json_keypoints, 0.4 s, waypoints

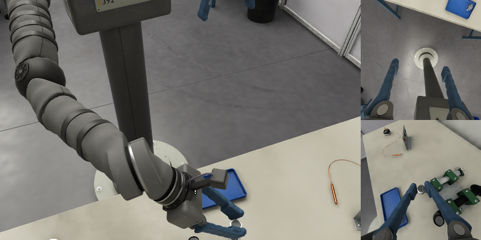R 793 -40 110, 33 63 -71, 89 -46 0, 22. L 374 181 311, 0 0 -100, 0 -100 0, 124. Camera 1003 -262 698, -62 31 -72, 45 89 0
{"right": {"points": [754.2, -115.3, 194.8, 774.7, -30.6, 109.7, 812.0, -50.0, 109.7]}, "left": {"points": [374.2, 181.5, 430.7, 374.2, 109.5, 310.7, 374.1, 253.5, 310.7]}}

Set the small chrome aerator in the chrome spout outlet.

{"right": {"points": [754.1, -115.1, 188.8, 778.3, -32.3, 103.7, 808.4, -48.0, 103.7]}, "left": {"points": [374.1, 181.6, 430.7, 374.1, 109.5, 310.7, 374.0, 253.5, 310.7]}}
